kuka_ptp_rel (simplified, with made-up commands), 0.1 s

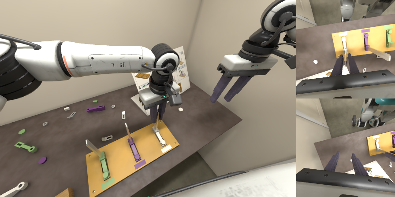R joints 110 77 -89 118 -77 106 -130, 360 -361 1051, 0 0 -100, 13 99 0, 50. L joints 102 -6 -97 83 -77 84 -77, 379 -108 967, 0 0 -100, -26 97 0, 21. Torso joints 370. Base. Camera 148 -18 1340, 68 -15 -72, -22 -97 0

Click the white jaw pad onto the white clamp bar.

R: PTP_REL {A1 -2.66, A2 -2.81, A3 -1.18, A4 -2.17, A5 -2.12, A6 -3.02, A7 -0.96}
R: GRIP(54.9)
L: PTP_REL {A1 1.62, A2 0.35, A3 1.64, A4 -0.44, A5 1.41, A6 1.84, A7 -0.41}
L: GRIP(49.9)
